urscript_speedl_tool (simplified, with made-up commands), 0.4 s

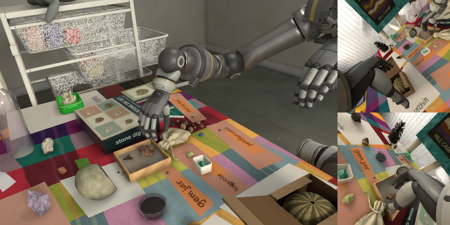R -59 390 627, -1 100 0, -58 0 -81, 40, tips 13 13 105, 18 66 106, 3 65 105, -11 66 103, -24 67 92. L 276 241 489, 0 100 0, 87 0 50, 81, tips 13 10 103, 18 -89 104, 3 -90 105, -11 -90 102, -24 -88 86. Camera 475, -4 47 88, 100 9 0

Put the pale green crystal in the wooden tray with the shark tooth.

right: speedl(in_tool([0.075, -0.051, 0.002, 0.00, 0.00, 0.69]), a=5)
right: rq_move(129)
right: set_thumb([0.000, 0.000, 0.000])
right: set_index([0.000, 0.000, 0.000])
right: set_middle([0.000, 0.000, 0.000])
right: set_ring([0.000, 0.000, 0.000])
right: set_little([0.000, 0.000, 0.000])
left: speedl(in_tool([0.000, 0.000, 0.000, 0.00, 0.00, 0.00]), a=5)
left: rq_move(0)
left: set_thumb([0.000, 0.000, 0.000])
left: set_index([0.000, 0.000, 0.000])
left: set_middle([0.000, 0.000, 0.000])
left: set_ring([0.000, 0.000, 0.000])
left: set_little([0.000, 0.000, 0.000])
